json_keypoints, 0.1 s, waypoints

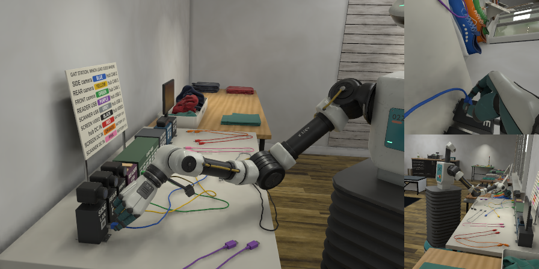R 674 -439 851, 47 -47 -75, 71 71 0, 2, tips 18 35 124, 16 60 125, 7 45 62, -10 43 56, -22 42 51. Base. Camera 975 269 1325, -61 -74 -28, -78 63 2
{"arm": {"points": [618.1, -382.7, 940.6, 666.4, -447.3, 851.1, 682.2, -431.6, 851.0], "thumb": [17.8, 35.2, 124.3], "index": [16.3, 59.9, 125.1], "middle": [6.8, 44.9, 62.2], "ring": [-10.0, 43.1, 55.7], "little": [-21.8, 42.1, 51.0]}, "base": [0.0, 0.0, 0.000]}

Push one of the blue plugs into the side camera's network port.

{"arm": {"points": [612.2, -388.8, 937.2, 664.6, -450.7, 848.2, 680.1, -437.7, 850.7], "thumb": [18.4, 48.5, 119.9], "index": [18.0, 47.2, 120.8], "middle": [6.7, 44.7, 62.9], "ring": [-10.1, 43.4, 55.4], "little": [-21.2, 41.4, 51.3]}}
